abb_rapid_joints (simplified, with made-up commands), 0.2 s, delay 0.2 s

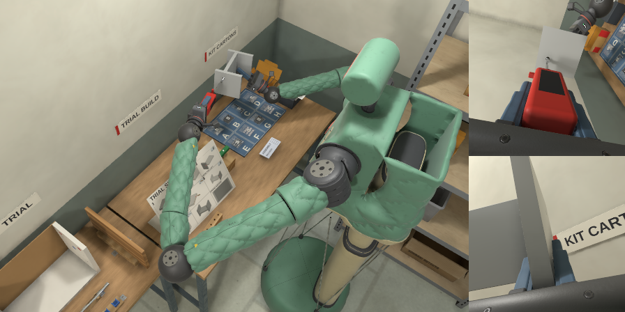R joints 7 59 -37 118 91 52 141, 703 -369 1200, 87 8 49, 18 -97 -17, 16. L joints 63 54 -72 124 -64 19 -132, 661 13 1327, 18 -97 -17, -3 17 -99, 42. Torso joints 934. Base. Camera 39 1030 2596, 25 -53 -81, -88 -47 4
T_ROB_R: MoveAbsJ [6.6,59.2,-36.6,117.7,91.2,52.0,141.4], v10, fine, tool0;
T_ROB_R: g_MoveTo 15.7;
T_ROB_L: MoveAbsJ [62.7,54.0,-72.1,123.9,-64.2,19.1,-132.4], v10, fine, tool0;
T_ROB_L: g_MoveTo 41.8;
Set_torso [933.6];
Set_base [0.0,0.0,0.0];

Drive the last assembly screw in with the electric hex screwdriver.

T_ROB_R: MoveAbsJ [6.5,58.9,-36.5,117.8,91.4,52.3,141.8], v10, fine, tool0;
T_ROB_R: g_MoveTo 0.0;
T_ROB_L: MoveAbsJ [62.9,53.7,-72.6,124.0,-64.9,18.6,-132.0], v10, fine, tool0;
T_ROB_L: g_MoveTo 31.7;
